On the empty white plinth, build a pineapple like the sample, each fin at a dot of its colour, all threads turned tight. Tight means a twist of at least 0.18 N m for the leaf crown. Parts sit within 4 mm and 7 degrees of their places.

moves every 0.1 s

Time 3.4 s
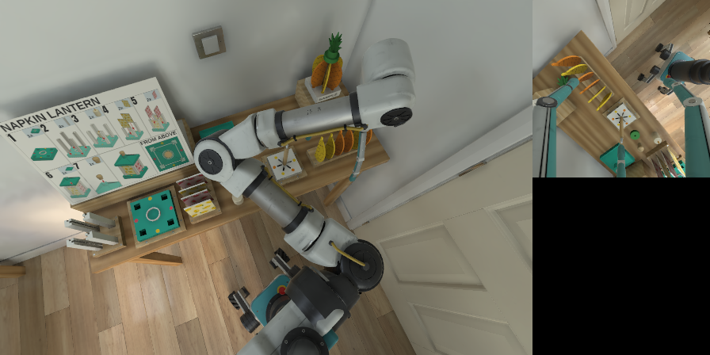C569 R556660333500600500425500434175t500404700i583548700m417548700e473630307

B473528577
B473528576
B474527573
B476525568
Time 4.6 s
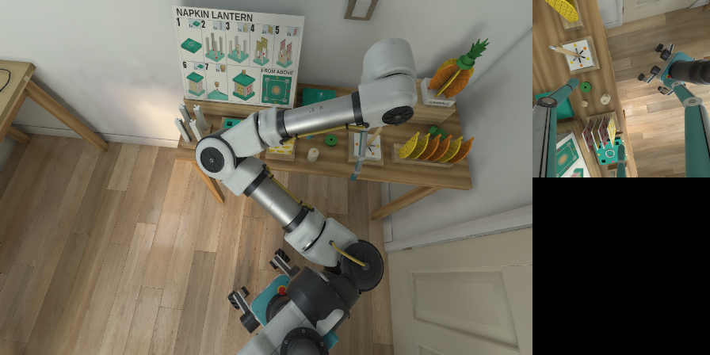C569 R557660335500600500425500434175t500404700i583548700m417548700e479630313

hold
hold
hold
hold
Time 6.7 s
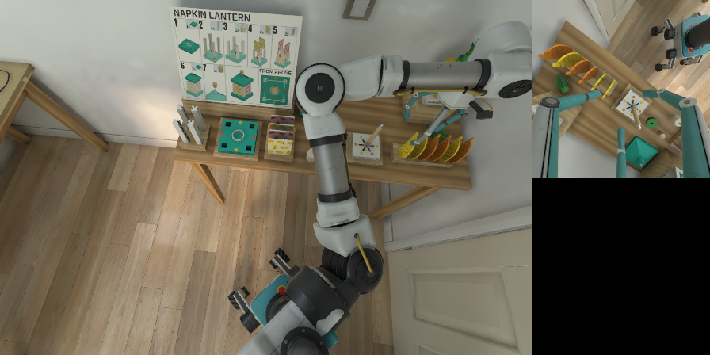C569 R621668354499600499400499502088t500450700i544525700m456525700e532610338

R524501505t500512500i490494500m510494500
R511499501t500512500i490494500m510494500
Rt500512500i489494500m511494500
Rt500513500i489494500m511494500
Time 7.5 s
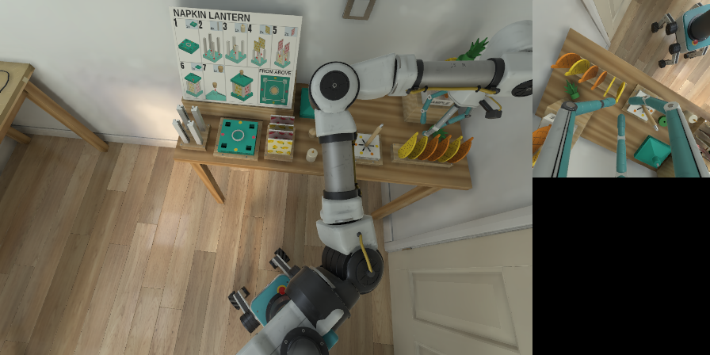C569 R627669356500600500400500510027t500481700i518511700m482510700e537611340

Rt500504499i497498499m503498499
R500505498t500502500i499499500m501499500
R499518498
R499533498
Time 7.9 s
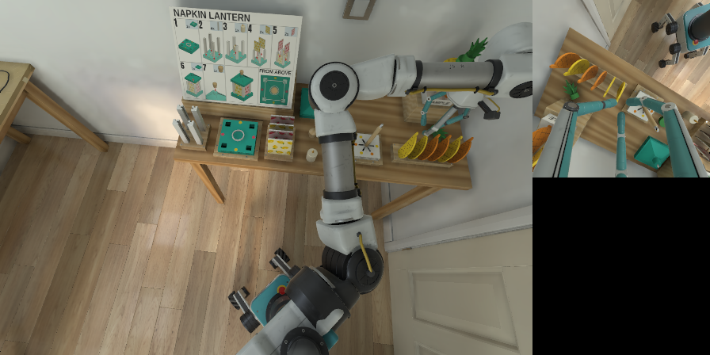C569 R627671356500600500400500510021t500483700i515509700m485508700e537611340

R499546499
R500551498
R500548498
R500537498500501500500
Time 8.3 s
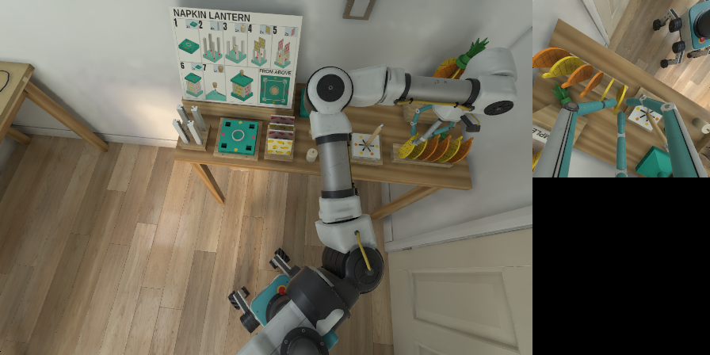C569 R627686356500600500400500510021t500483700i515508700m485508700e536618342

hold
R500509498
hold
hold
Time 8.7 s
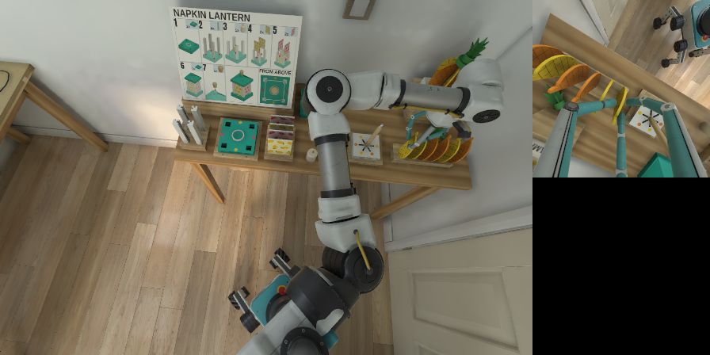C569 R627692356500600500401500510021t500483700i515508700m485508700e536620343

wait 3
R500497498
hold
R499497498
hold
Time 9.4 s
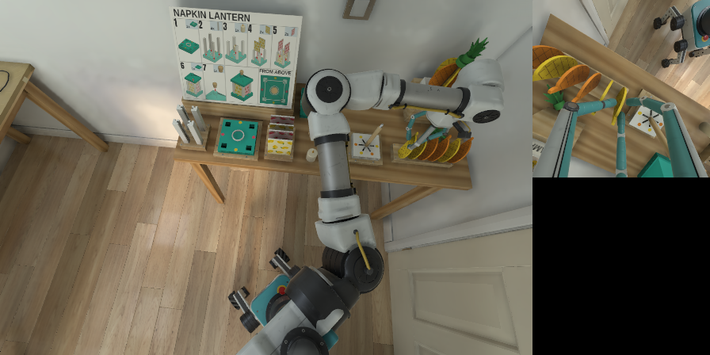C569 R627692355500600500401500510021t500483700i515508700m485508700e535620343

R499498498
R500498498
hold
Rt500503500i497499500m503499500
Rt500506500i495497500m505497500
R501500499i495497500
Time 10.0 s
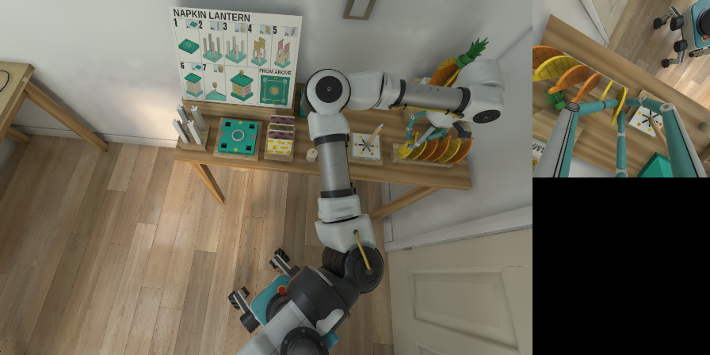C569 R627692355500600500401500510018t500485700i514508700m487508700e535620343

Rt500506500i495497500m505497500
Rt500506500i495497500m505497500
Rt500501500i495497500m505497500
Rt500500499i500499499m505496499
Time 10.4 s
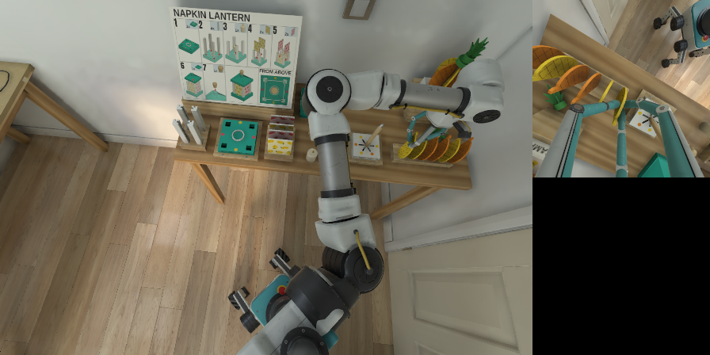C569 R628692355500600500401500510006t500490701i508505700m492505700e536620343

Rt500506498i495496498m504496498
Rt500516495i487492494m512492494
R500497498t500523491i478486489m520487489
R500493499t500524490i476483487m524484487
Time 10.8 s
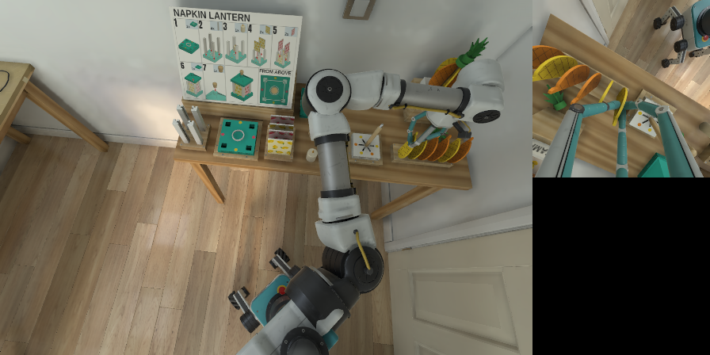C569 R628692355500600500401500510001t500492700i504505699m495505699e536620343

R498480500500502500500m523483487
R496467501500507500500t500521491i478482488m522482487
R488465507500522500500
R480471514501539500500
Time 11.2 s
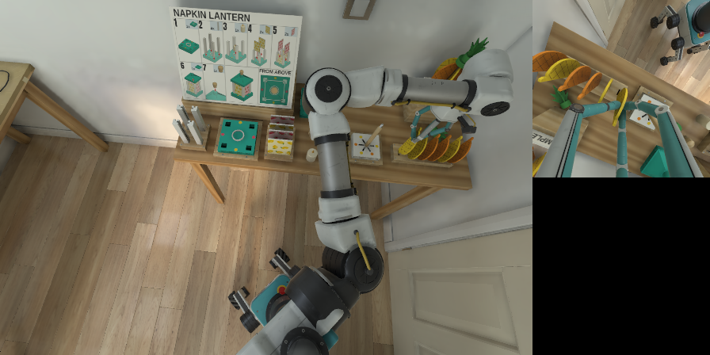C569 R626684356500600500402500519000t500493699i504505699m496505699e535618343

R473482519501552500500
R470491522500559500500e478513500
R469496522500561500500i479482488e479509498
R469498522500562500500e478505496
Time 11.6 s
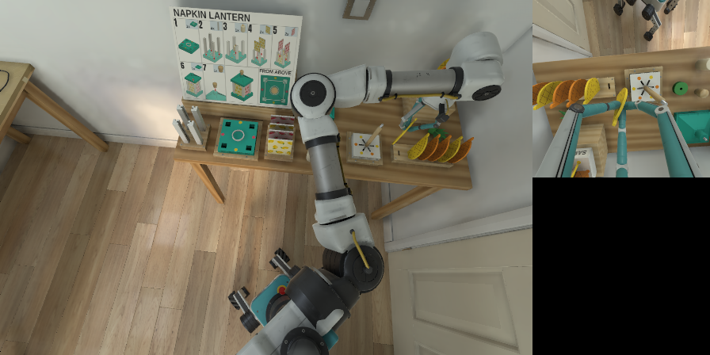C569 R617680363501600500431500572000t500492699i504505699m496504699e528622342

R469498522501562500500e480505496
R469499523501562500500i480481488m521482487e481509497
R469499523500562500500e482503495
R469499522500562500500e484505496
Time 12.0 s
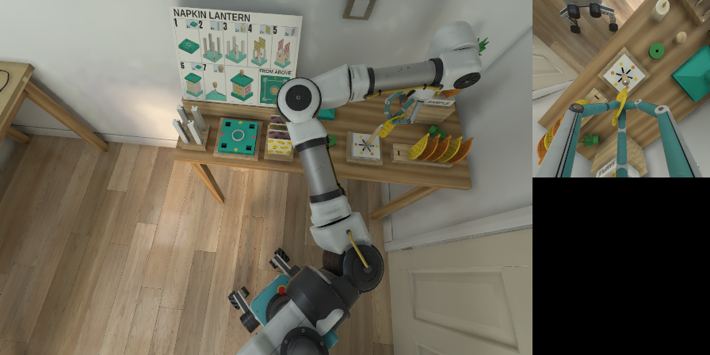C569 R607680371501600500493500600000t500492699i504504699m496504699e520624341

R470499522500562500500e485499494
R470499521500562500500e488505497
R472500516500562500500i480481488m520481488e488512499
R476503509500561500500e489521502
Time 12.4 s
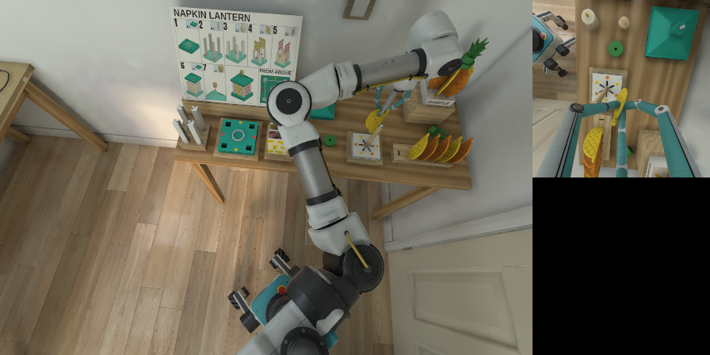C569 R598681378501600499558500581000t500492699i504504699m496504699e515625339

R486507494500551500500e490522502
R497511479500538500500e493518502
R503509476501523500500
Ri481481488m520481488
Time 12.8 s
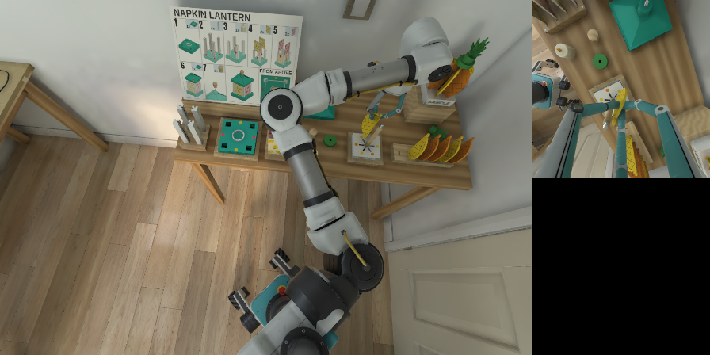C569 R595684375501600498590500545000t500492699i504503699m496503699e511630339

R501501492500505500500
hold
hold
hold
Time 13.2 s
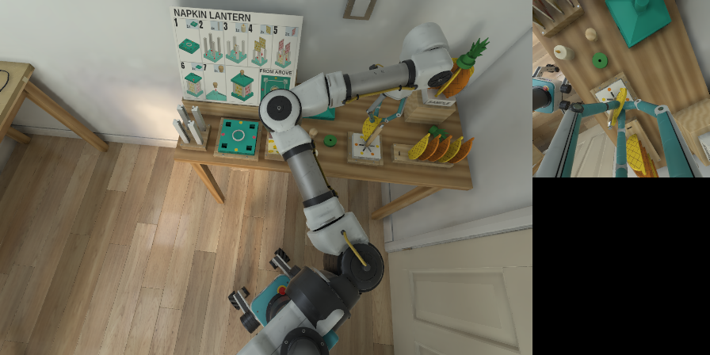C569 R595684373501600498591500541000t500491699i504503699m496503699e511630339

R502500497500499500500i482481489m519481489
R503501495500498501500
R503504495
R501505496
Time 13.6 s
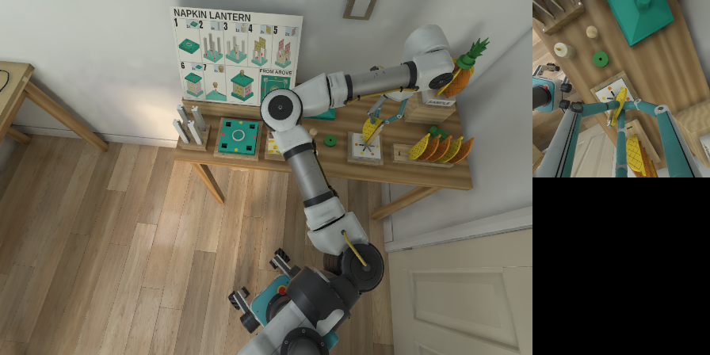C569 R596685372500600498591501542000t500491699i504503699m496503699e512630339

R500508498
R500510498
R500511499
R500510498
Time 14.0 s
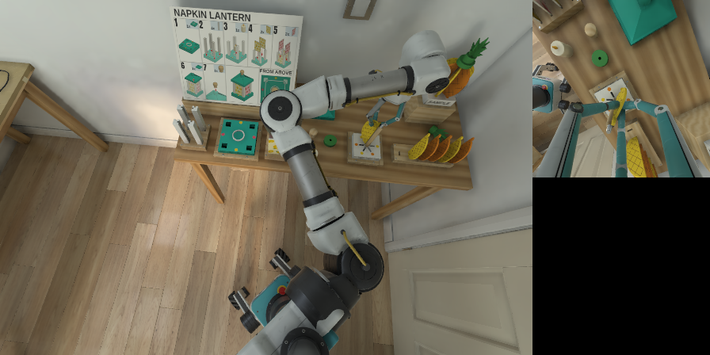C569 R596689372500600498591501542000t500491700i504503699m496503699e511632339

Rt500524490i483481489m518481488
Ri476486487m524486487
R500500499
hold
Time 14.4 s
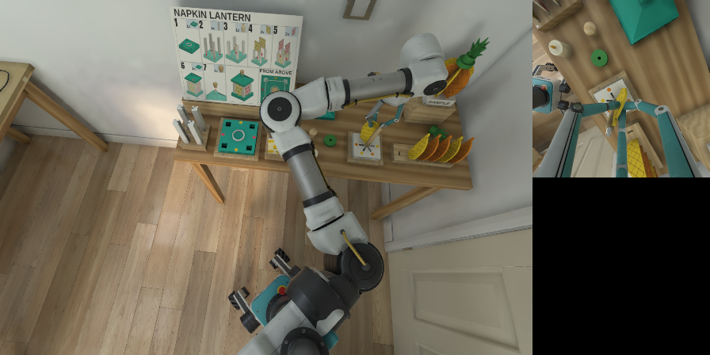C569 R596690372500600498591501542000t500492699i504504699m496504699e511633339

Rt500522491i477484487m523484487
hold
Rt500511496i488492494m512492494
R500499498500501500500t500501500i500500501m500500501
Rt500499500i501501500m499501500
R500499498500499500500t500498500i501500500m499500500
Rt500498499i501500499m499500499
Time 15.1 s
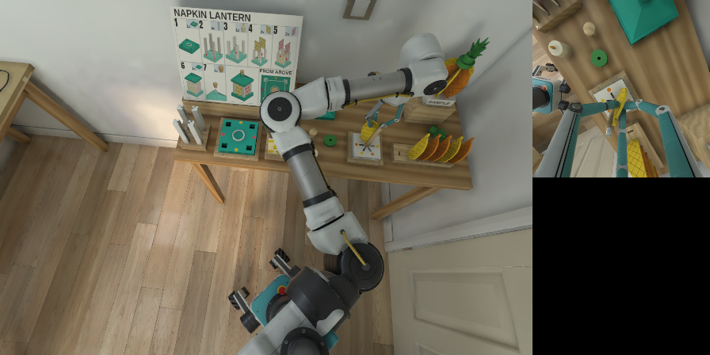C569 R596690372500600498591501542005t500490699i506506699m494506700e511633339

R500499499t500498500i502501500m498501500
R500498499500500500500t500493500i507503500m492503500
R501496499i508503500
R501486499t500496500m494502500
